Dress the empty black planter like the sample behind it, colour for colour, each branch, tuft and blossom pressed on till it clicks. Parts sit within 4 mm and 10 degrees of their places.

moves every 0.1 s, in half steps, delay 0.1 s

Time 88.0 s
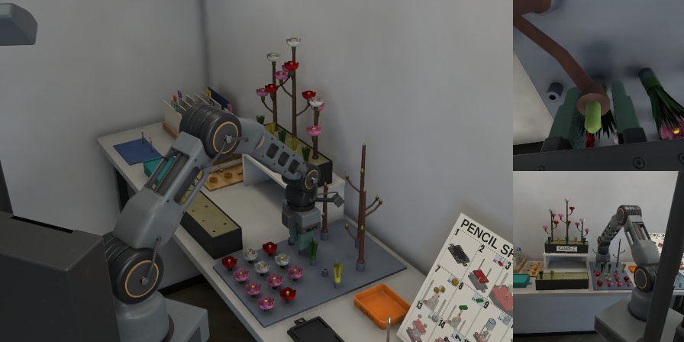C529 R518750595500600499549499413027e470647549

R500498500
R500484500
R498468500
R491456504
R477452512
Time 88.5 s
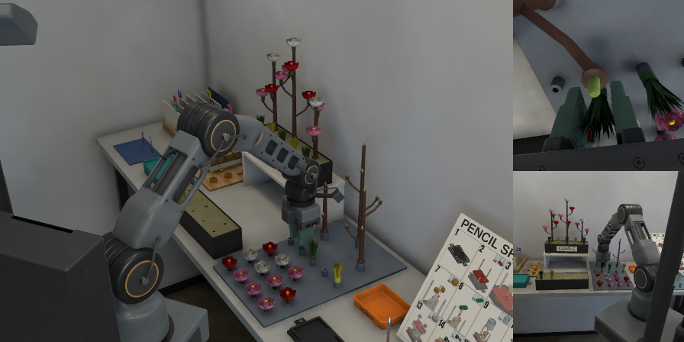C529 R518744595500600500549500413026e468644548

R452452526
R430454536
R414460545
R408468548502498502500
R403478549
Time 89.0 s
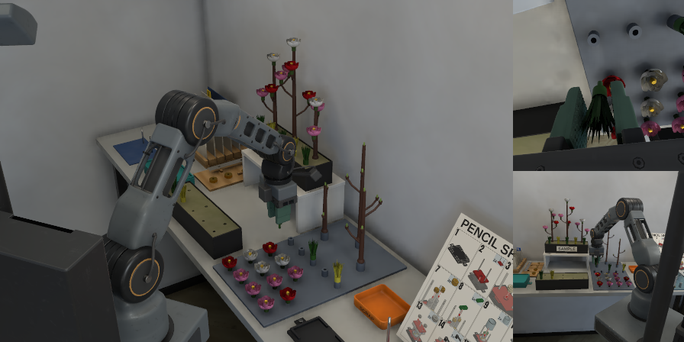C529 R502734604500600499549499413026e460638548

R401482551500498500500
R399486548500498500500
R399488548
R400492546500498502500
R400496546
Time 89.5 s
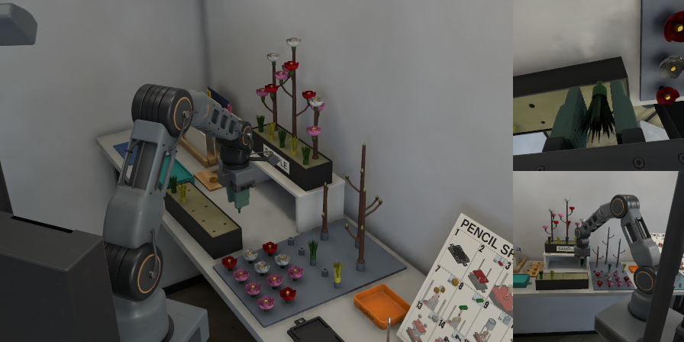C529 R474730617500600499551499414026e446635551

R400498544500498500500
R403502541502498500500
R414508535
R432514528
R456518520
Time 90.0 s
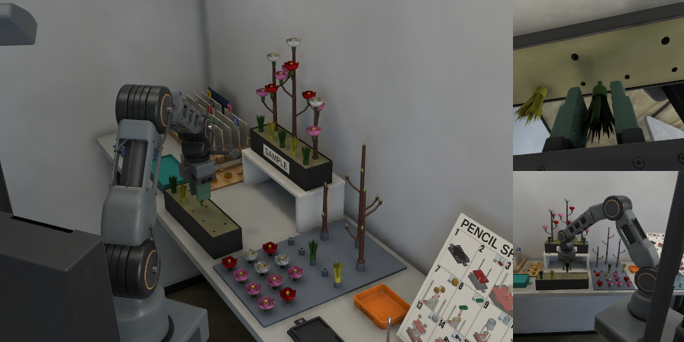C529 R451731627500600500552500414026e437637556

R475520514
R491514506
hold
R500500500
hold
R500502500
R502508500
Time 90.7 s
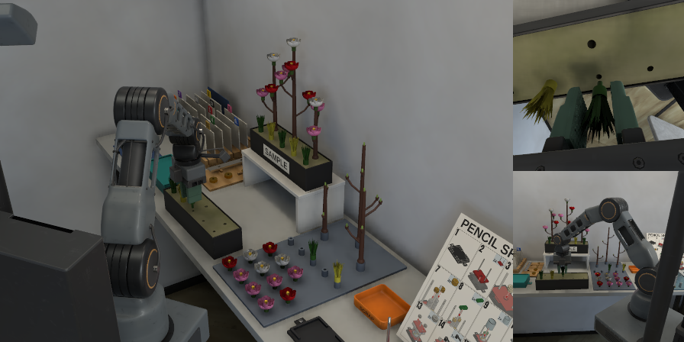C529 R447734629500600500552500414026e436638558

R502516500
R500520502
R500520500
R500520500
R500520500
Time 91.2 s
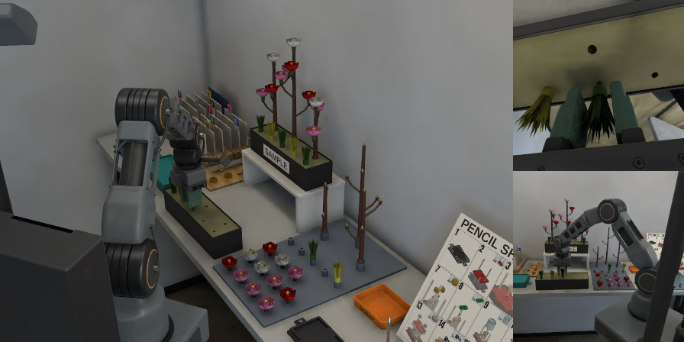C529 R447738629500600500552500414026e436640560

R500520500
R500520500
R500528500
R500538500
R500540498
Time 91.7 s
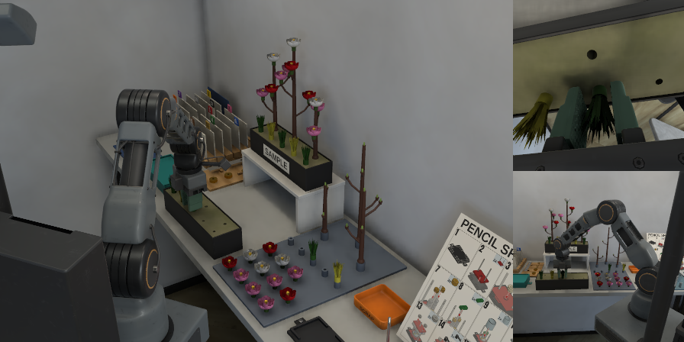C529 R447740629500600501552501414026e436641561

R500534500
R500518500
R500502500
R500498500
hold
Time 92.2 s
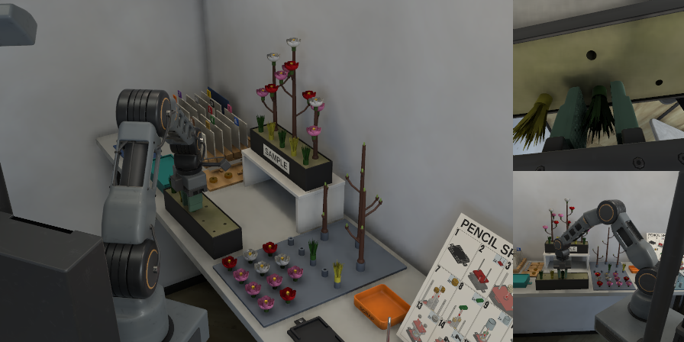C529 R447740629500600501552501414026e436640561

R500496500
hold
R500496500498498500510
hold
hold
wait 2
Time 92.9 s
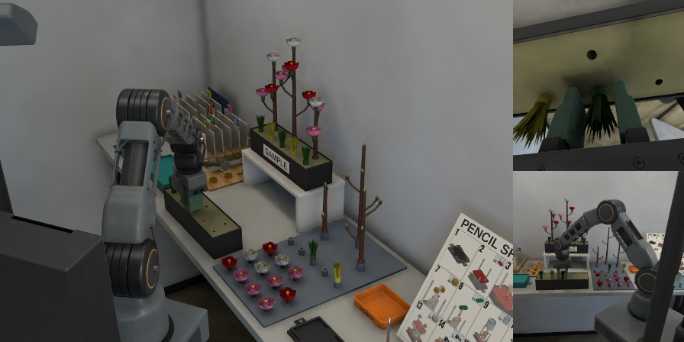C529 R447740629500600501552501415036e436640561

R500502498498500500500
R500498498
R500478500
R500458500
R502448498
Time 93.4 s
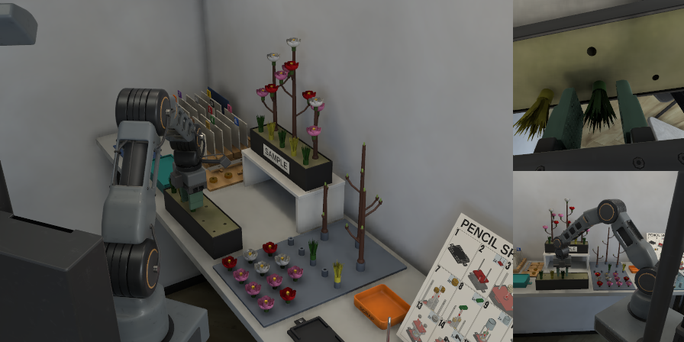C529 R447737629500600500552500415036e436640560

R510450492
R529458477
R550470461
R569482446
R583492436500502500500
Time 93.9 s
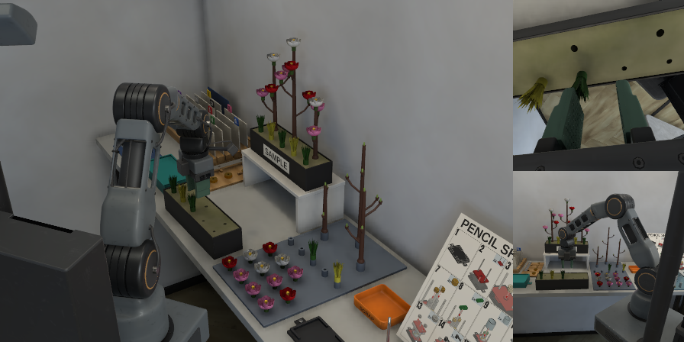C529 R457726622500600500552500415036e439633551

R589500429
R591506429
R590508431498502500500
R592510432
R592510432
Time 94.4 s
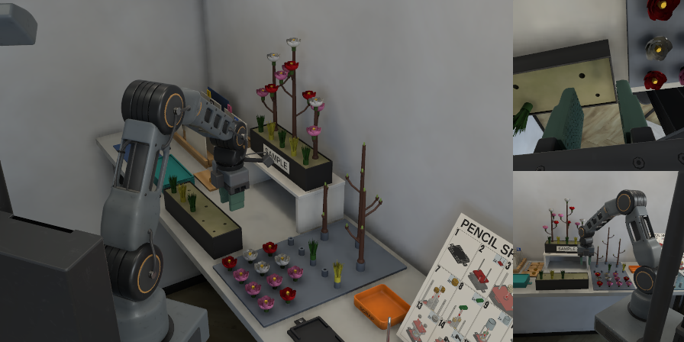C529 R478727606499600500551500414036e445630543

R592512430
R592512432
R590512431500502500500
R592512434
R592510434498502498500
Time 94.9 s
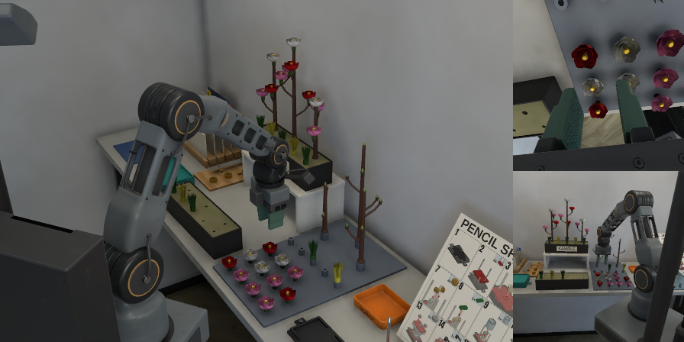C529 R504730586499600500550501413036e456631537

R592510432498502498500
R592512432
R592512434
R587514435
R574518443
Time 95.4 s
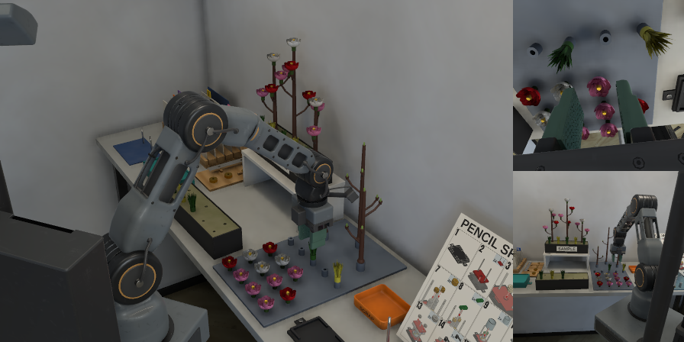C529 R525733570499600500549500413036e465634533

R560520452500502500500
R542522469
R526522482
R512514492
hold
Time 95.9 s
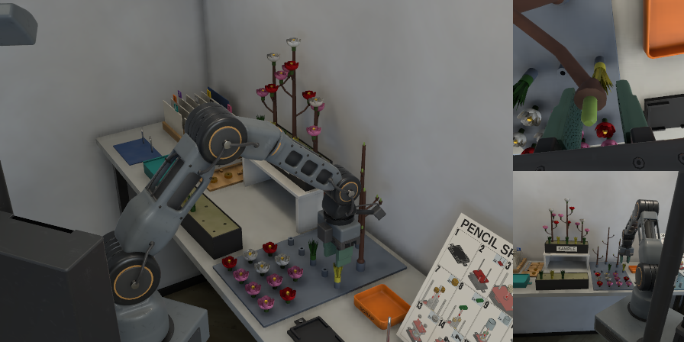C529 R537738561499600500548501413036e475640531

hold
hold
R500518502
R500536502
R500548502
R500546500
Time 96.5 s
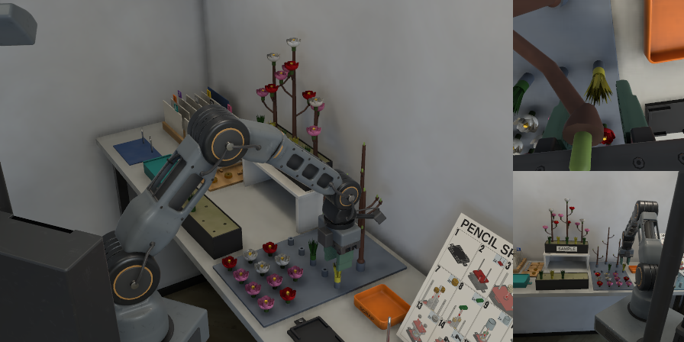C529 R537742561499600500548501412036e476641532

R498538500
R500526500
R500512500
R500504500
hold
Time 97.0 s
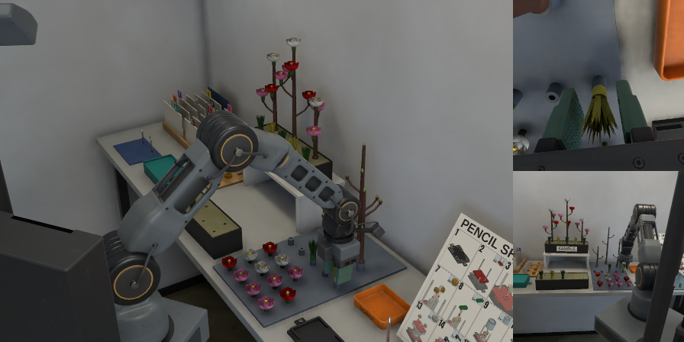C529 R537750561499600500548501412036e479645533

hold
R500500500500500500464
hold
hold
hold
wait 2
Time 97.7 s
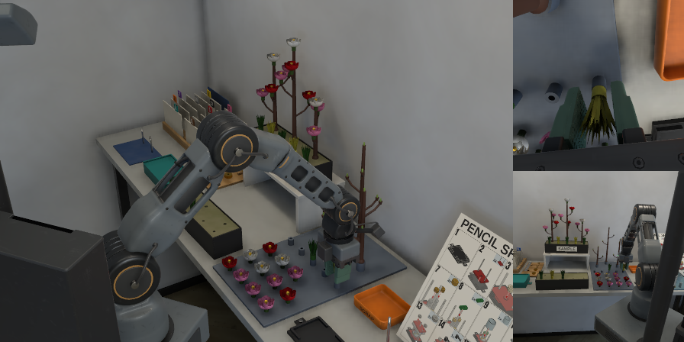C529 R537750561499600500548501412026e479645533

R500496500
R500484500
R500468502
R493458505
R482452511
R459452525
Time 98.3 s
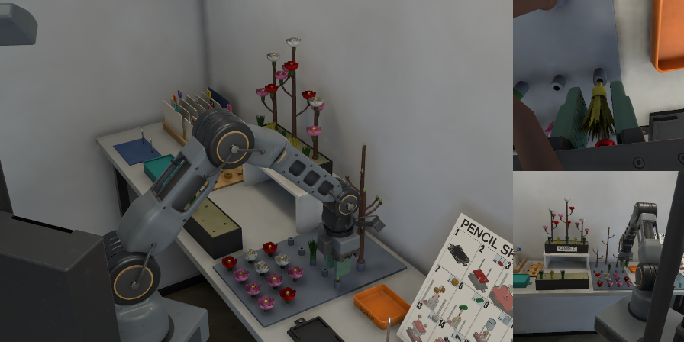C529 R537745561499600500548501412026e477642532

R435454541
R419462552498498500500
R414470555
R412478559
R409482560502498502500
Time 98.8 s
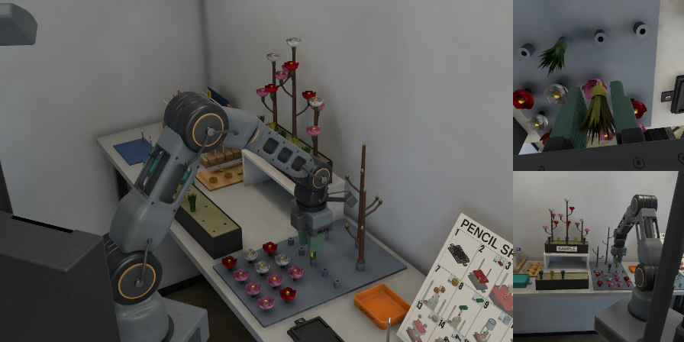C529 R518733573500600499549499413026e461632534

R409486560
R411490561
R411492563
R409494562500498500500
R409494562
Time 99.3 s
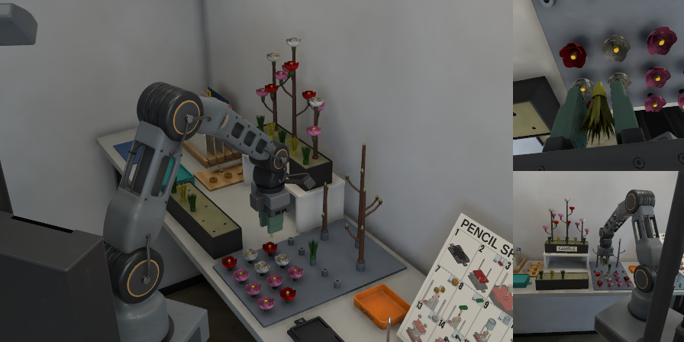C529 R495730589500600499550500413026e450629537

R409496562
R409498560
R409500560
R411502561502498502500
R416506558
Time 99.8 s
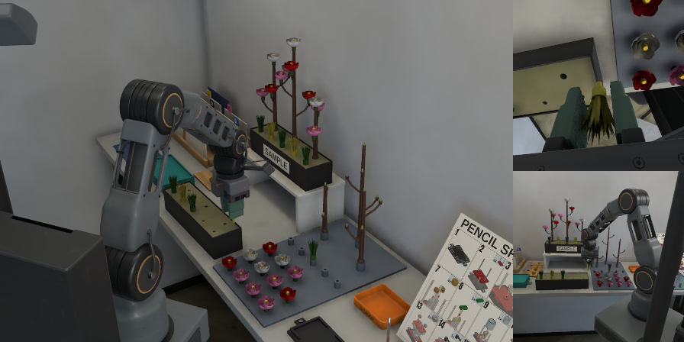C529 R471730605500600499551499414026e442629543

R428510550
R441514542500500500500
R462518530
R478520518
R492514509
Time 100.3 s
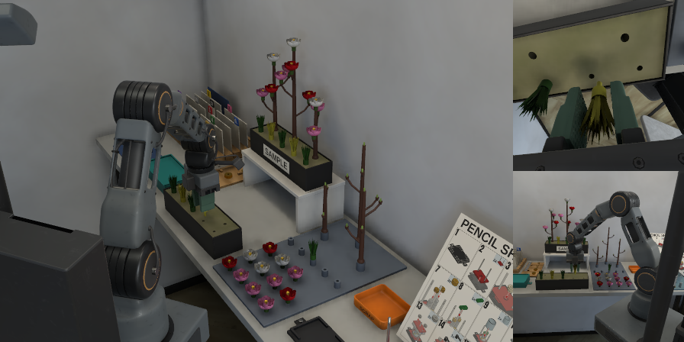C529 R456732615500600499551499414026e439632549

hold
hold
hold
hold
R500508500
R500514500
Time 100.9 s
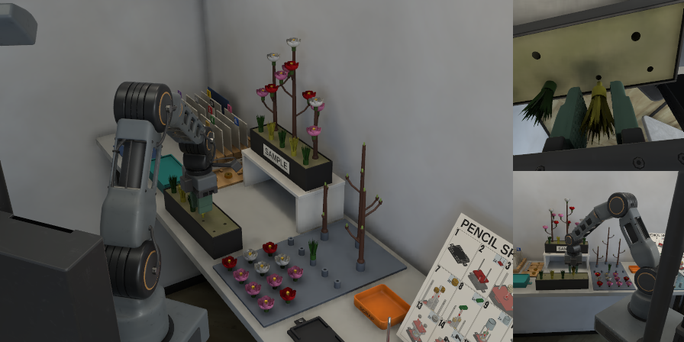C529 R455734616500600499551500414026e438633550

R500520500
R500520500
R500522500
R500520500
R500520500
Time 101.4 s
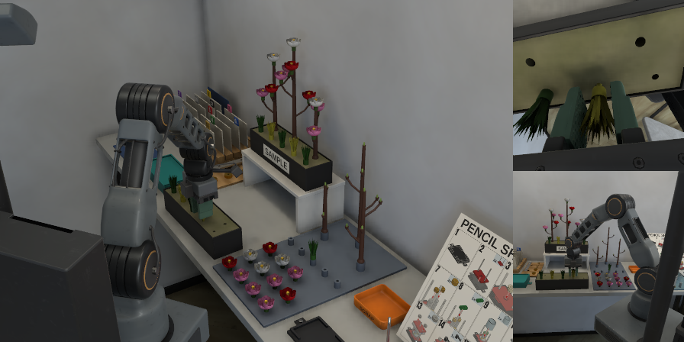C529 R455740616500600499551500414026e439635553

R500520500
R500528500
R500536500
R500536500
R498534500
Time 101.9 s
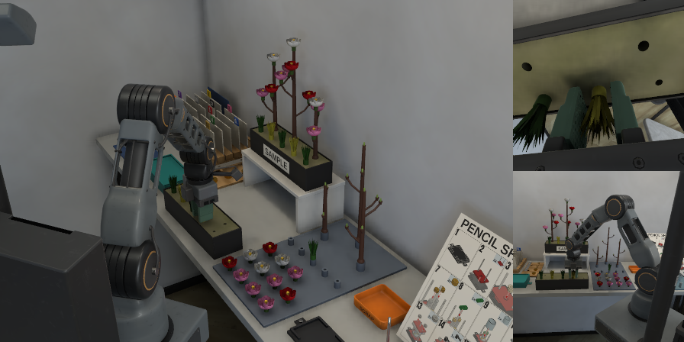C529 R455741616500600501551501414026e439635554

R498516500
R498500500
R498496500
hold
hold
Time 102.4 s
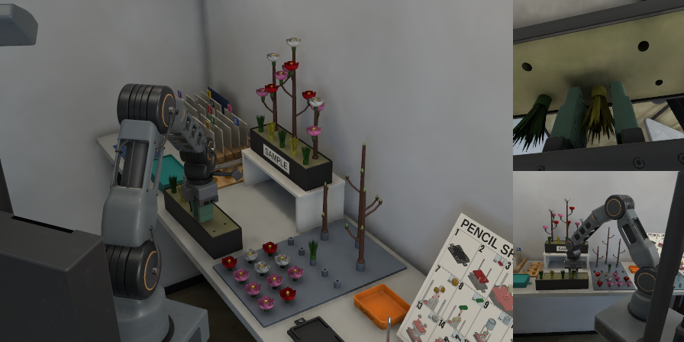C529 R455741616500600501551501414026e439635553

R500500500500500500500
hold
hold
hold
R500500500500500500510
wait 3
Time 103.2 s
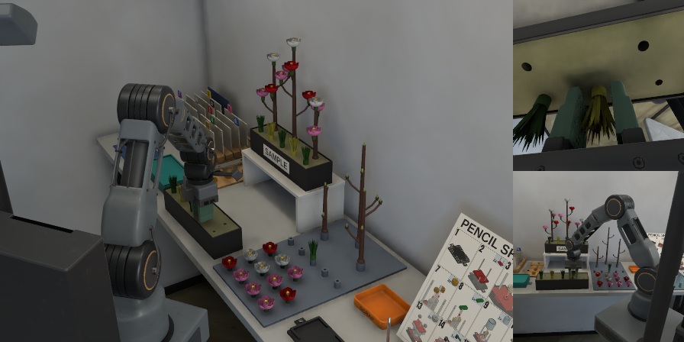C529 R455741616500600501551501414036e439635553

R500498500
R500480500498500500500
R500456500
R502444498
R507446495
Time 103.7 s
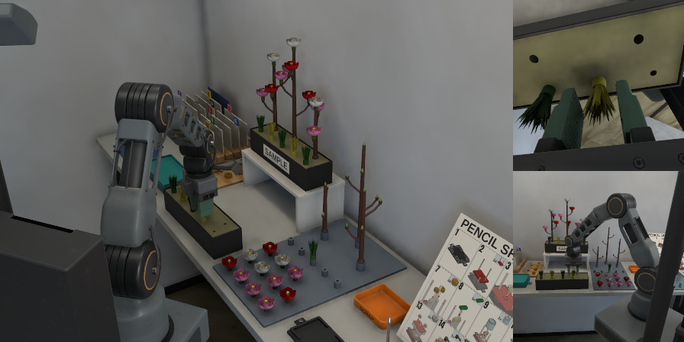C529 R455733616500600500551500414036e438633550

R527456487
R551470477
R576486465
R593498458
R602510456
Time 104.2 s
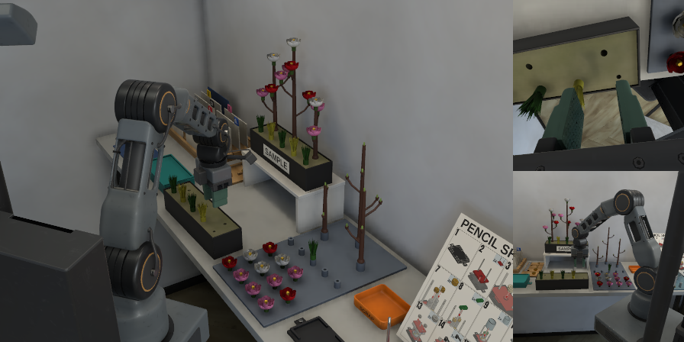C529 R470727609499600500551500414036e443630544

R606516455498502500500
R606518455
R604518454500502498500
R604518454500502498500
R602516454
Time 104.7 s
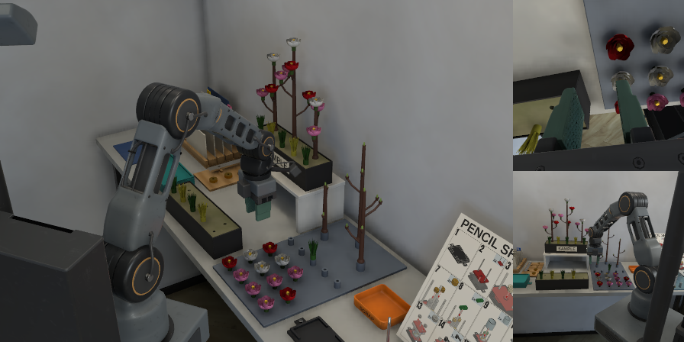C529 R497731598499600500550500413036e454633542

R603514452500502500500
R599514451
R588516455
R572520461498502498500
R550522473
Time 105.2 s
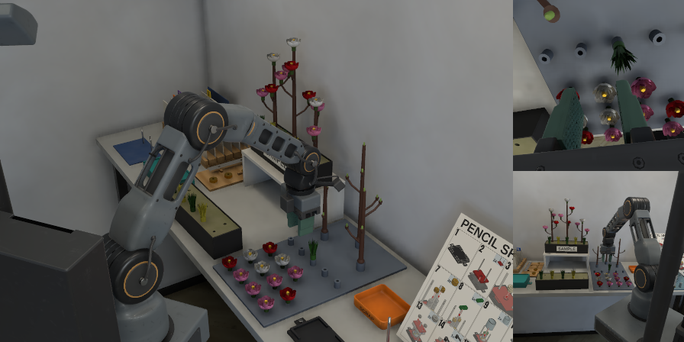C529 R521735586499600500549500413036e466638541

R530522483
R514516492
hold
hold
hold
R500516500
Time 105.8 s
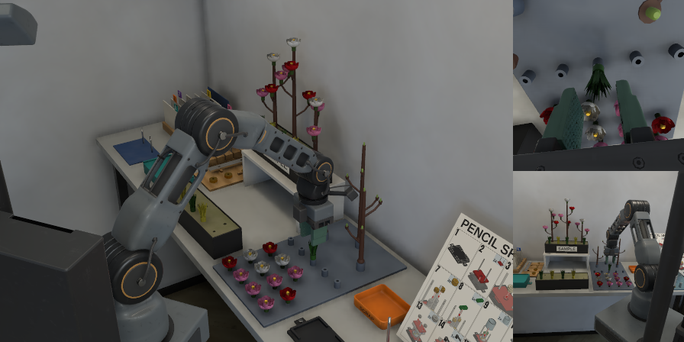C529 R525738584500600499548500412036e469640541

R502532502
R502544502
R500546500
R500538500
R500528500
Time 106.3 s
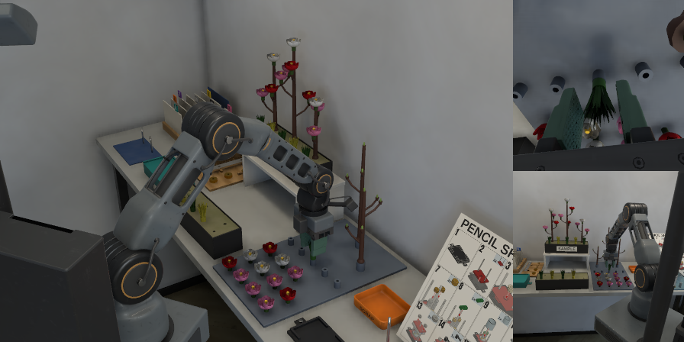C529 R525748584500600499548500412036e473645544

hold
hold
R500500500
hold
R500500500500500500464
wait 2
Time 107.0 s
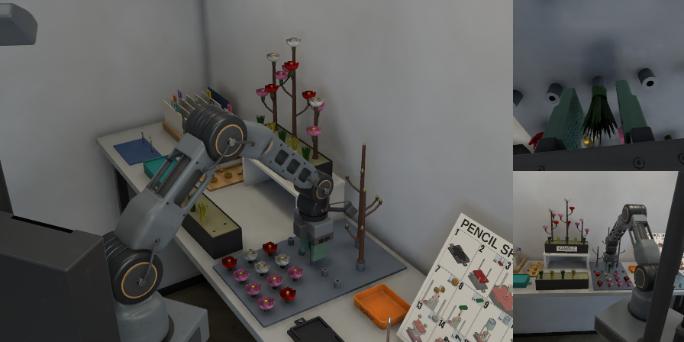C529 R525750584500600499548500412036e473645544

hold
hold
hold
R500498500
R500484500
R498470500
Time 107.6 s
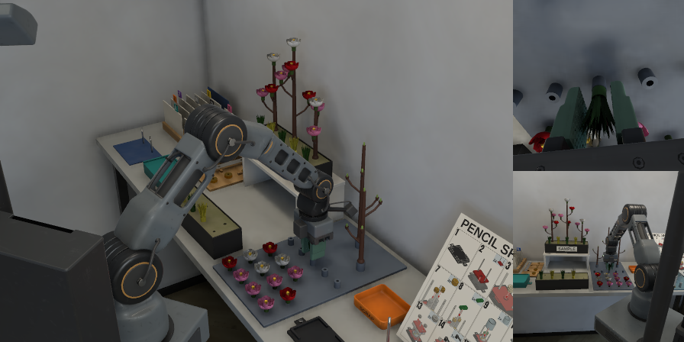C529 R525750584500600499548500412026e473645544

R491458502
R478452508
R452452516
R429456523500498502500
R411464528
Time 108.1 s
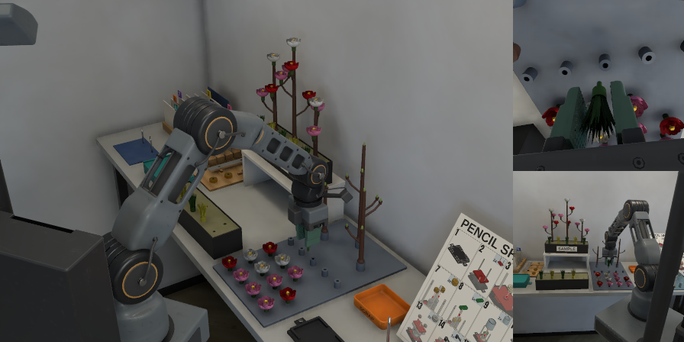C529 R520739585500600500548500412026e467639542

R403472531500498500500
R398480532500498500500
R396484533
R396488533
R396490531502498500500
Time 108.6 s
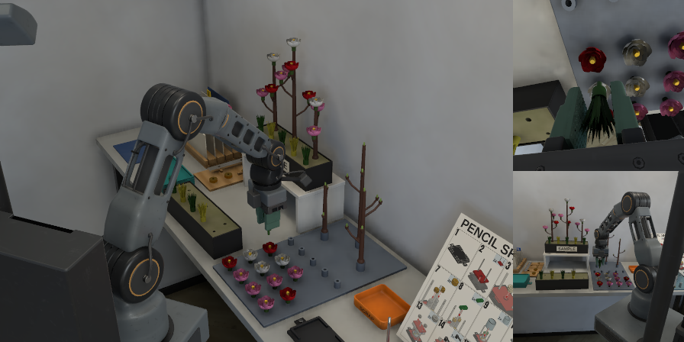C529 R492732594500600499550499413026e450630540

R399492530
R403494531500498502500
R416500527500498502500
R431508522
R454516516
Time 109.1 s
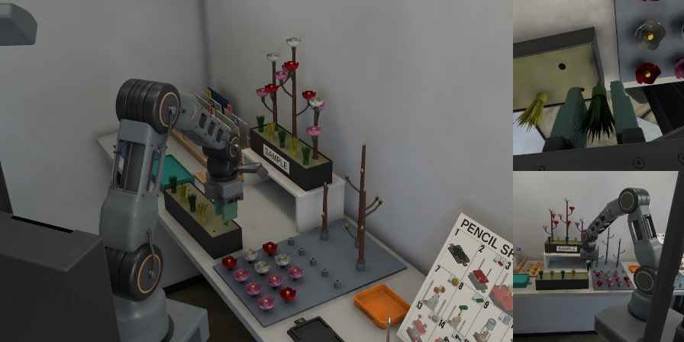C529 R470731601500600499551499414026e442628540

R473520511
hold
R498504502
hold
hold
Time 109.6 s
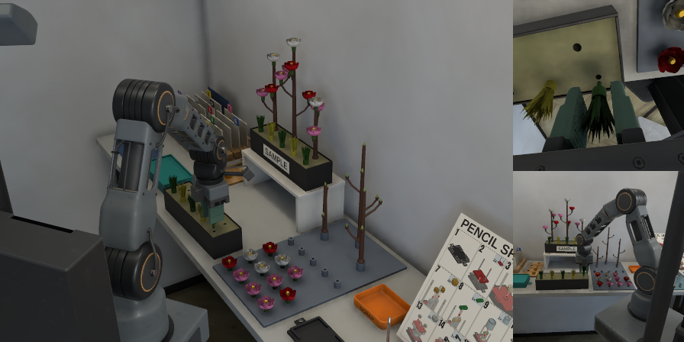C529 R463734603500600500551500414026e440629543

hold
R500508500
R500516500
R500520500
R500520500
R500520500
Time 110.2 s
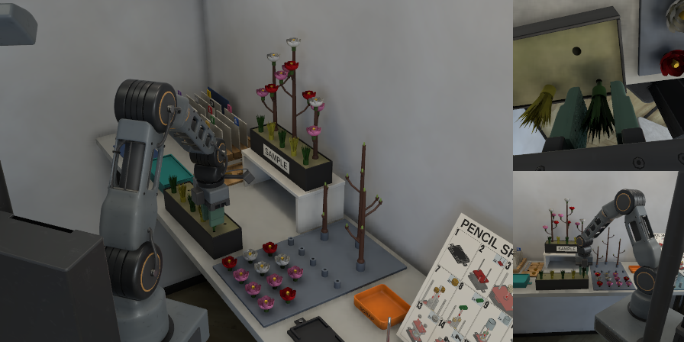C529 R463736603500600500551500414026e441630544

R500520500
R500520500
R500522500
R500528500
R500538500
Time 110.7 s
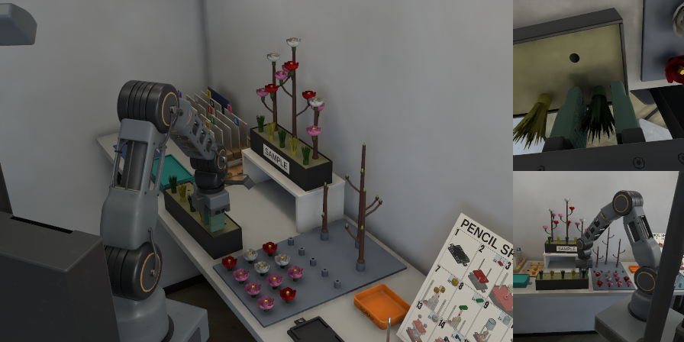C529 R463740603500600500551500414026e442631547

R500538500
R498534500
R498518500
R498500500
R498496500
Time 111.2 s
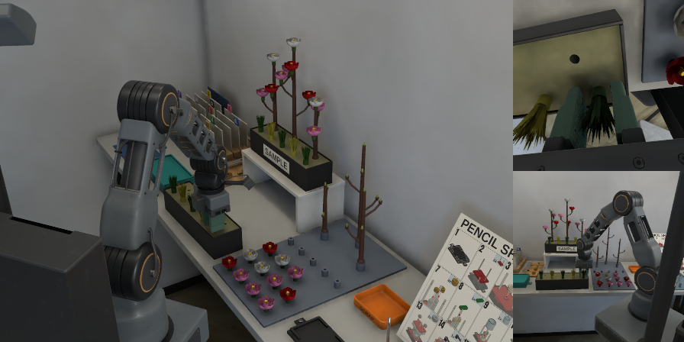C529 R463740603500600501551501414026e442631546

hold
R500496500
hold
R500500500500500500500
hold
hold
hold
R500500500500500500510
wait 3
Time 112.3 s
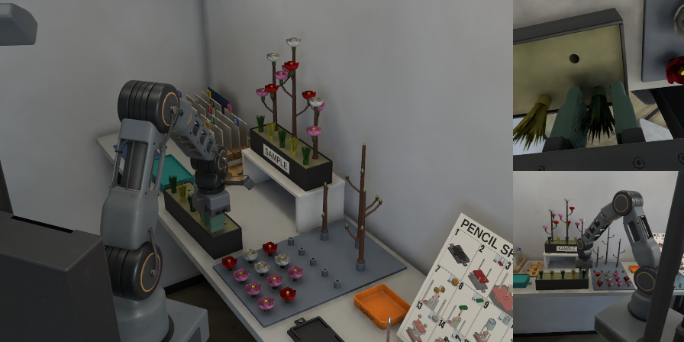C529 R463740603499600500551501414026e442631546

hold
hold
R500498500
R500480500498500500500
R500458500
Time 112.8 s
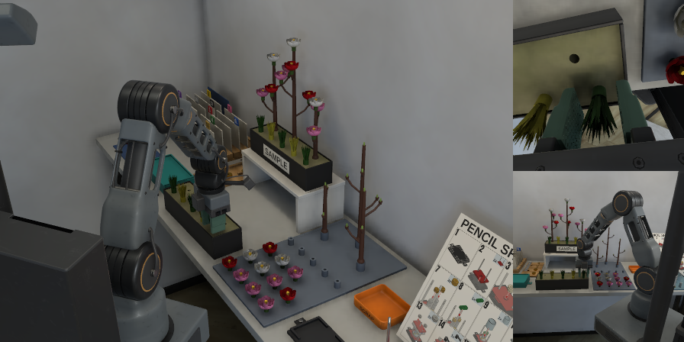C529 R463740603499600500551501414036e442630545

R502442498
R509438496
R530436489500498498500
R553438479501494496500
R574442473501492496500
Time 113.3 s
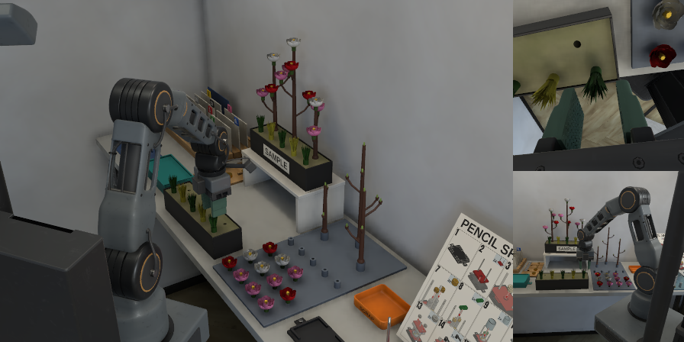C529 R467725602500600500552500415036e440626536

R589448470503492496500
R597452471503490496500
R599456470503488494500
R599458472503488493500
R601460472503488493500
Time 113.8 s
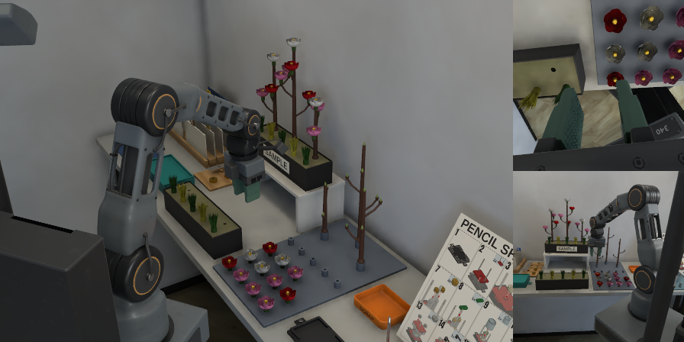C529 R491712594504600503560500420036e444625530

R600462474503488494500
R602464474505486495500
R603464472505488493500
R601466472505488493500
R601468472503488494500
